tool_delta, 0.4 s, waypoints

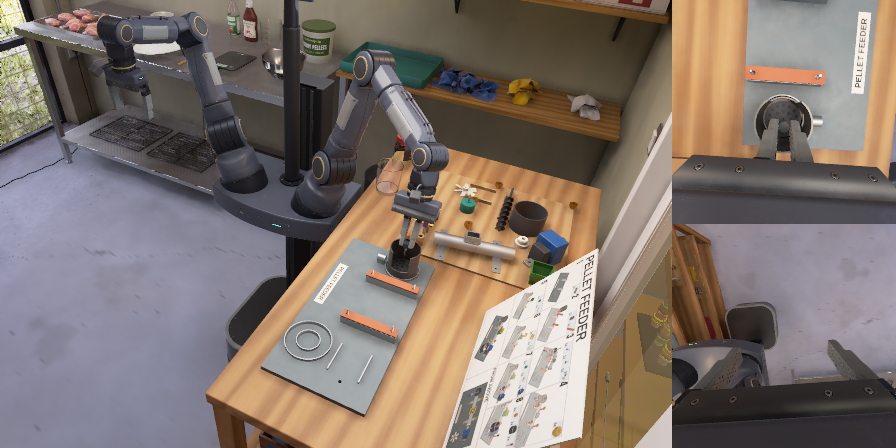R -556 661 1325, 0 100 0, -90 0 44, 110. L 222 804 949, -14 95 -28, -89 0 45, 14. Base. Camera 910, 3 62 78, 100 -5 0

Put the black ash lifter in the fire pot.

R499499500 L500500501500500500512 B500500500
